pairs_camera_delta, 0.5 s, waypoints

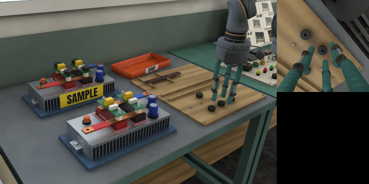R 286 17 1003, -6 90 44, 62 38 -69, 42. Camera 494, 6 -89 -45

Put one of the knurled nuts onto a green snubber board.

position x=-1 y=+15 z=+8 rotation rx=+0.2 ry=+0.0 rz=+0.0 grip=-5
